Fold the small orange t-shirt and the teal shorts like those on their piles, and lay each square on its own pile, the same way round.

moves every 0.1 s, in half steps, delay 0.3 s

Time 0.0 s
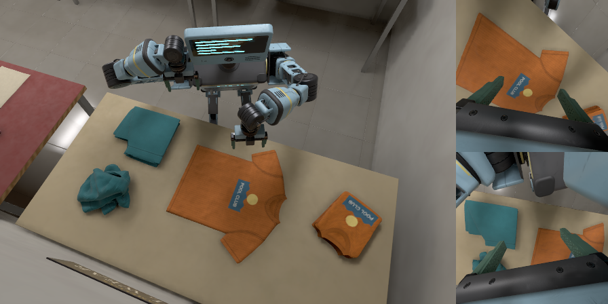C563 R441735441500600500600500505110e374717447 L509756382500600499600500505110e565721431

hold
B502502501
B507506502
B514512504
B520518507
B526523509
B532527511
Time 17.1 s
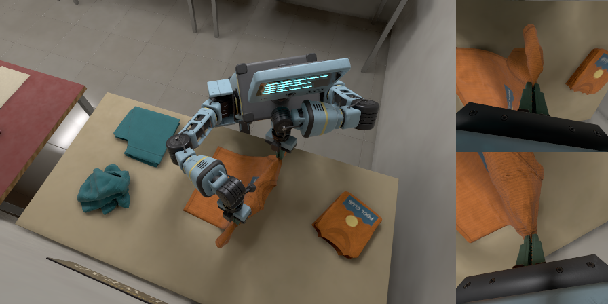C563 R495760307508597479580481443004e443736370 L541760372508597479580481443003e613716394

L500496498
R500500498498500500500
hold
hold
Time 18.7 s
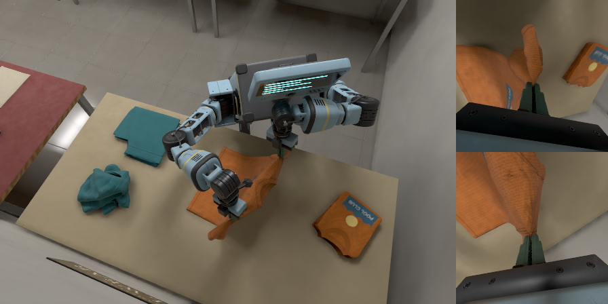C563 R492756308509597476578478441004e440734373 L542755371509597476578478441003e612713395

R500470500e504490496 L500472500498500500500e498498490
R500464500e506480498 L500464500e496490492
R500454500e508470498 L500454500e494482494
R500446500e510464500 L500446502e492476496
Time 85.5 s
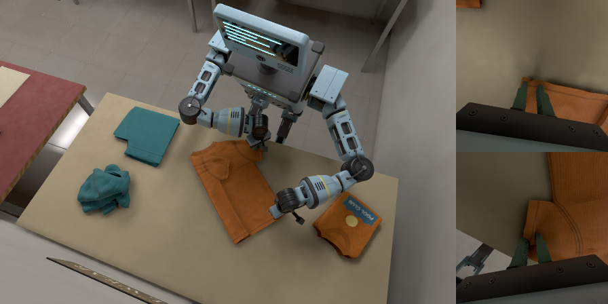C563 R522812410500600499412499452013e447748423 L544812326500600500412500452014e615758356

R496504498500500500497 L496508498500500500497
R496506498 L494506496
R496506498
L494508498
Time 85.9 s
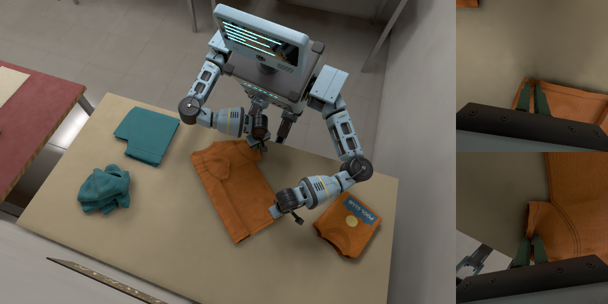C563 R522812410500600499412499452005e447748423 L543812326500600500412500452004e614758356

R496506498 L494506498
hold
hold
hold
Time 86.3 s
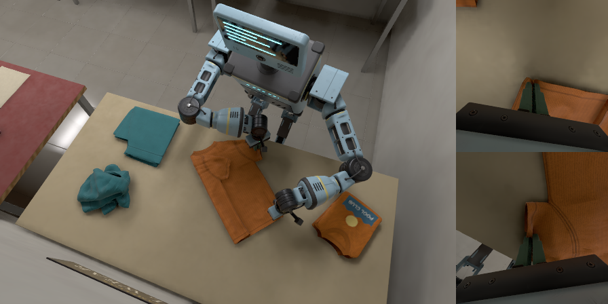C563 R521812410500600499412499452005e446748423 L543812325500600500412500452003e614758355

hold
L498508498
hold
hold
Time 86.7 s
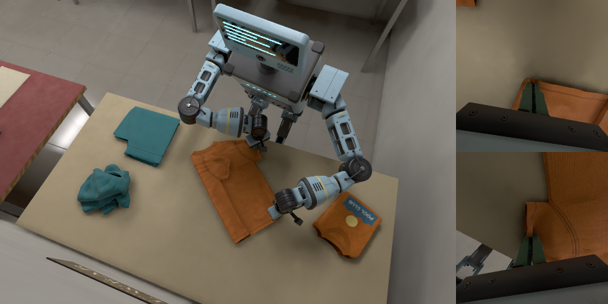C563 R521812410500600499412500452005e446748423 L542812325500600500412500452003e613758355

hold
hold
R496494496502500500500 L498500498502502500500
R494480496504500498500 L496492498
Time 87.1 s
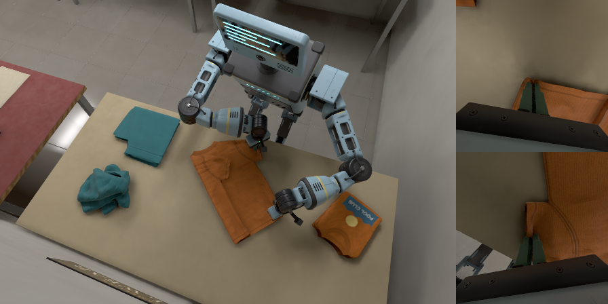C563 R521812410500600499412500452005e446748423 L542812325500600500412500452003e613758355

R490466494504500496500 L494486498502500498495
R486456494504498494500 L494482498502500496500
R484450492504500494500 L494484498502500496500
R480450490502500494500 L494486496502500496500
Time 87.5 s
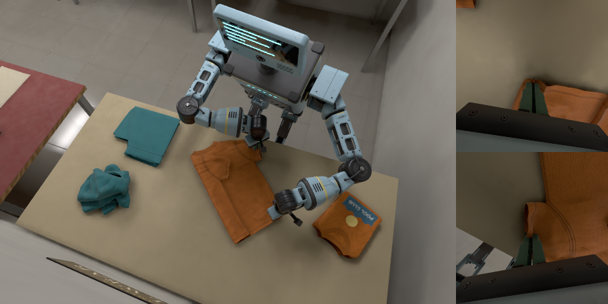C563 R521810409501600501412501452005e445748423 L542812325500600501412501453003e613758355

R478454488502500494500 L494486494502500496500
R476458486504500494500 L492486496504500496500
R470460483504500494500 L488486496504500496500
R466464483504500494500 L488486494502500496500
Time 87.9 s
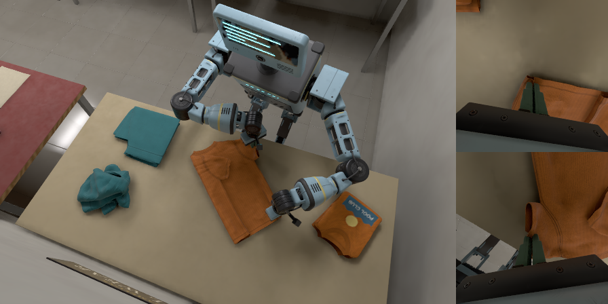C563 R516798407506600503413506452005e440743426 L541808324504600502412504452002e610757354

R464470481504500494500 L488488492500500496500
R462474479504500494500 L488490492502500494500
R460478477504500494500 L486490492
R456482477504500496500 L484490492502500496500
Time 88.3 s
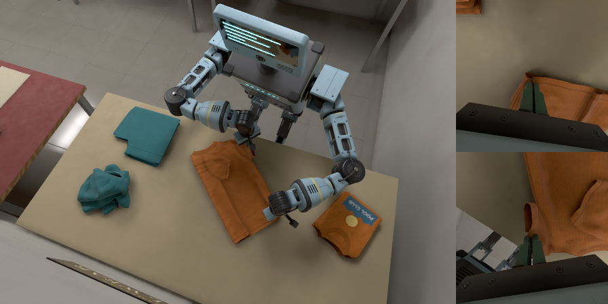C563 R510790403510599506413512452005e434740430 L538804323507600504412508452002e605755353

R456486477502500496500 L484492492502500496500
R458488477502500494500 L484494492502500496500
R456494475504500494500 L484496490502500496500
R454498475504500496500 L486498490502500496500
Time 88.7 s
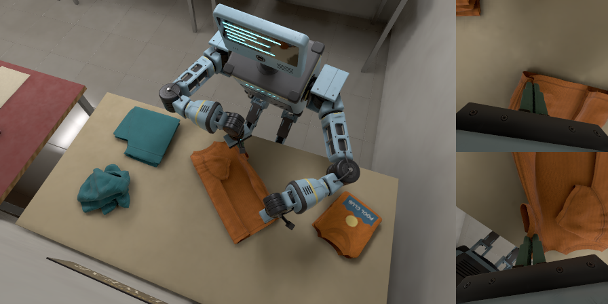C563 R500785398514599509414517453005e428739434 L535802321510599506413512453002e599754352

R456502475502500496500 L484500492502500496500
R456506475502500494500 L484502492502500496500
R456514477504500494500 L486504492502500496500
R458518477504500494500e490508510 L486504492502500496500
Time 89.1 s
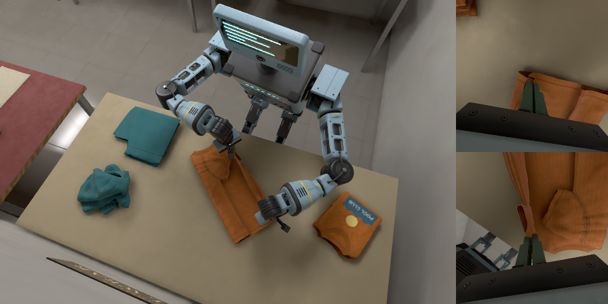C563 R490784393519598511414521453005e424740438 L532801319513599508413515453002e593753351

R460524479502500494500e492506508 L486506492502500496500
R462526479502500494500e494514508 L486508492502500496500
R466532481504500494500 L488510492502500496500
R470538483504500494500 L490512494502500496500
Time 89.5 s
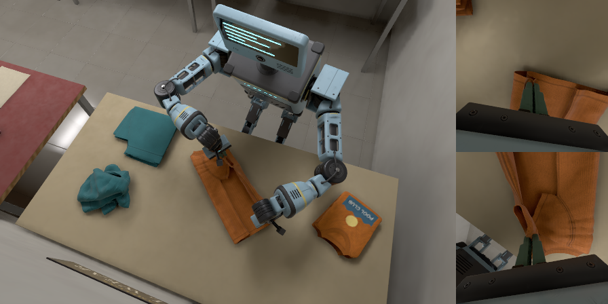C563 R481787387523596513415527454005e422742441 L528802317516598509414519453002e587753351

R476544486504500494500 L490514494502500496500
R482546488502500494500 L492514496502500496500
R488544492502500494500 L494516498502500496500
R490540496502500496500 L498516498502500496500
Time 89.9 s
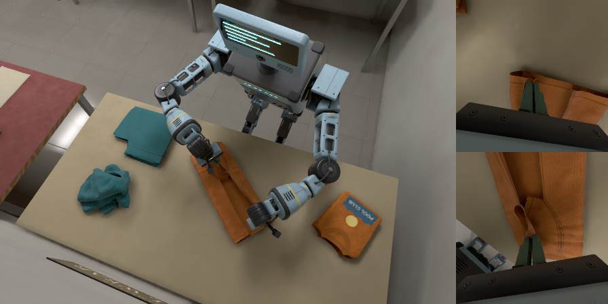C563 R474794384527595516417531454005e421746442 L526804316519598511414522453002e581752352

R494532496502500496500 L498512498
R498522498 L500506500502500498500
hold
R500502500
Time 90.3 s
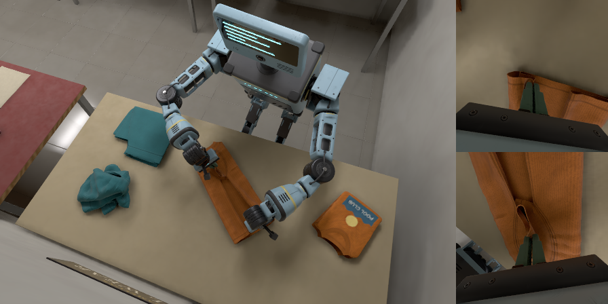C563 R471803382531593518418536455005e421752442 L525808315522597512415525454002e576753353

L500500500
hold
hold
R496500498500502502500 L496500498498500502500
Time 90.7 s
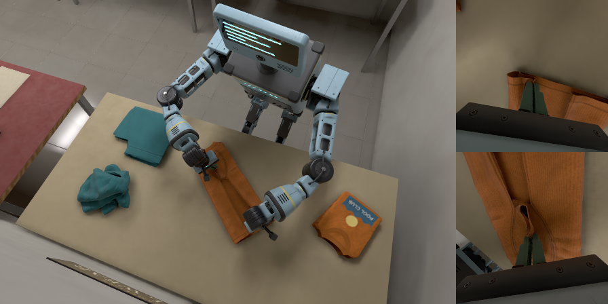C563 R471806382532593518419537455005e422753442 L525808315523597513415526454002e575754353

R492502496498502506500 L494500496496500504500
R492502494496500508500 L494498496496500506500
R492502494496500506500 L494498496496500506500
R496500496498500504500
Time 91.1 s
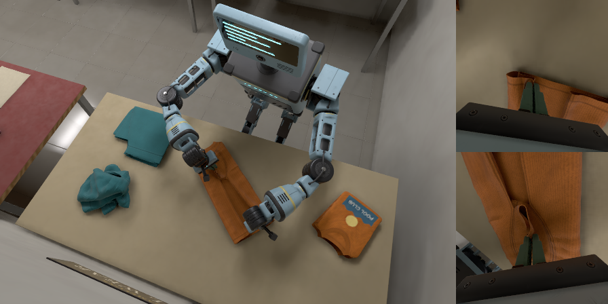C563 R470806382531593517418536456005e422753442 L524808315521597512415525454002e575754353

R498500500
hold
L500500500
R500500500498500500506 L498500500500500500510
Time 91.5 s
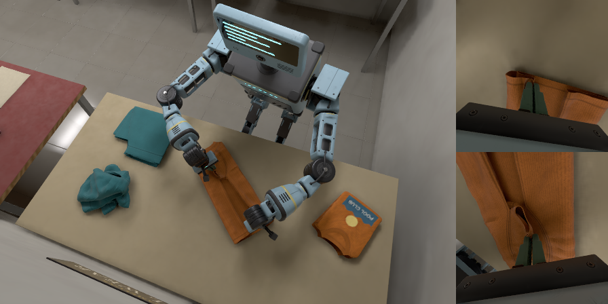C563 R469806381528595515417532455005e422752442 L523808315518598510414521453002e577754353

R500502500496500506500 L498500498498500502507
R498502500494500510511 L496498498498500504506
R498502498492500512500 L496498498498500504500
R498502498492500512500 L496498498498500504500
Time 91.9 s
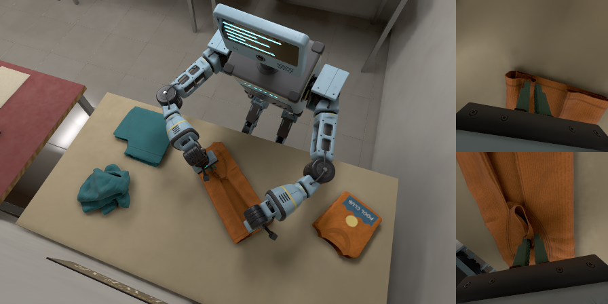C563 R469807381527595515416531454011e422752442 L523808314518598510414521453012e576754353

R498502500
hold
hold
hold
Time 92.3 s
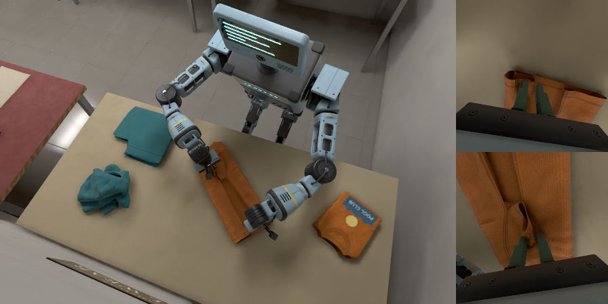C563 R468807381519598510414521453022e421751443 L522808314515598508414517453016e578754353

hold
hold
R500500500498500504500 L500492500498500502500
R500502500498500506500 L500482500498500504500
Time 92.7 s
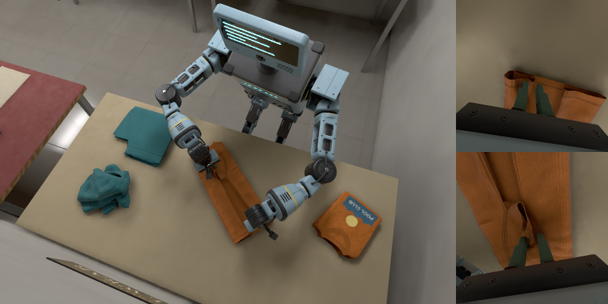C563 R468807381519598510414521453022e421751443 L522808314515599508414517453016e578754353

R498502498496500510500 L500470500496500508500
R496502498492500514500 L502464500494500510494
R494504500490500516500 L510470504494500512500
R490506500492502516500 L518484510494500512496
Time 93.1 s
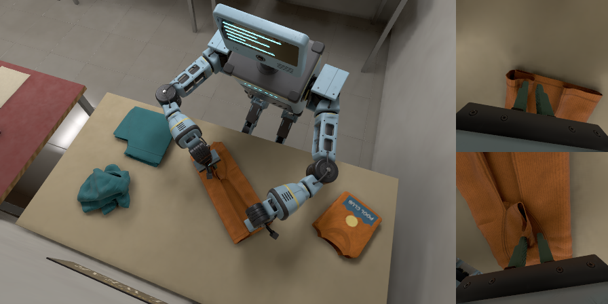C563 R468808381515598509414518453022e421750443 L522805314513599507413515453016e579753352

R490506498494500512500 L526496514494498510500e562502499
R492504498496500508500 L532502515496500508495
R490504498496500508500 L528512514496500508500
R488502496496500508500 L518524508496500508500
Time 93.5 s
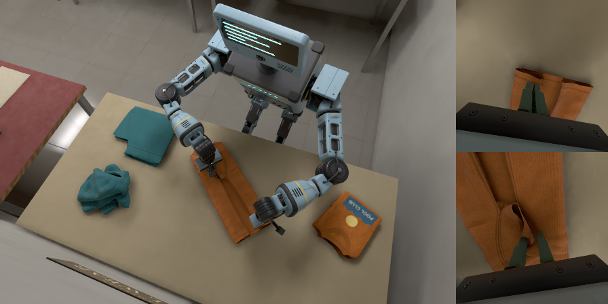C563 R466808380504600502412504452022e421749442 L525800315504600502412504452004e588753351

R486502496496500506500 L510534504496500508500
R486502494496500504500 L502540500496500506500
R482500492498500504500 L494534496498500504500
R478500490498500506500 L486526492498500504500
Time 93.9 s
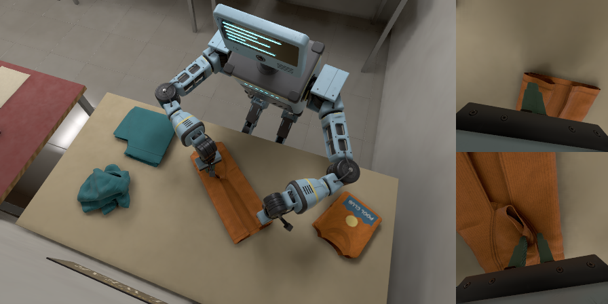C563 R464809380498600499412498452022e421748442 L530803318498600499412497452000e599754352

R476500490 L476514486
R476500490498500502500 L468506483
R476500488 L462500481
R474500486 L462500479
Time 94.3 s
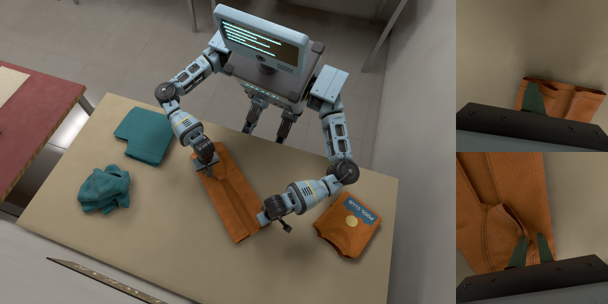C563 R460809378494600498412494452022e420747443 L528810317494600497413493452000e601758353

R472500484 L464500479
R472498486 L464498481500500500510
R476490488502500498500 L466492483500500500508
R480480492502500496500 L472484486502500498511
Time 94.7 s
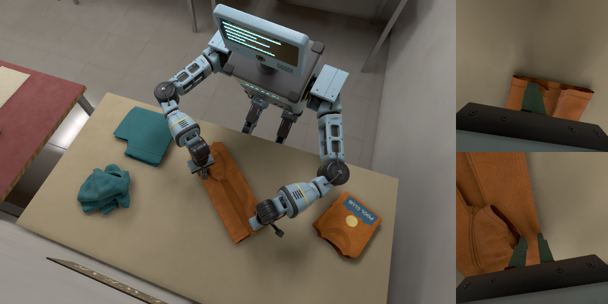C563 R454809375494600497412493452022e420747444 L520810312494600497412494452000e591758352

R486468496502500496500 L482474490502500496500
R490462498502500496500 L490466496502500496505
R496458500502500496500 L492460498502500496500
R498460500502500496500e498474500 L496460500502500496503
